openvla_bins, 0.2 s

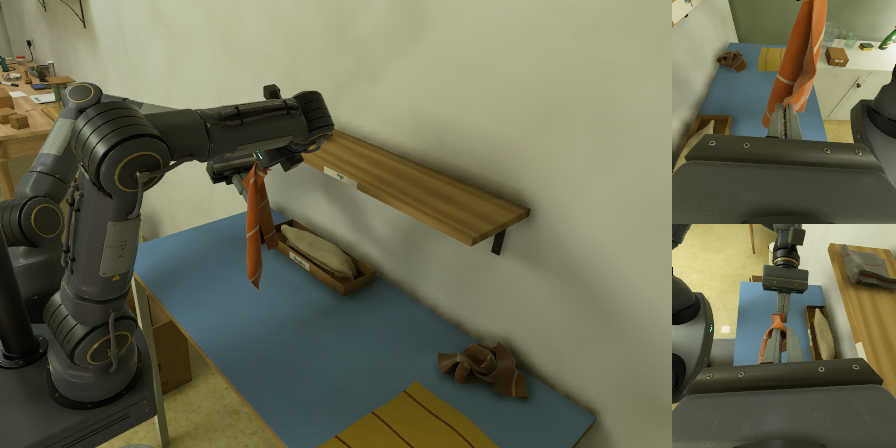R -141 -125 1008, -43 22 87, 75 -44 49, 7. L -198 -63 1139, 51 77 -39, -80 25 -55, 2. Base. Camera 784, 6 -88 -48

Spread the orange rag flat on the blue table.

130 130 127 128 128 128 12 122 108 123 129 121 124 0 128 128 128
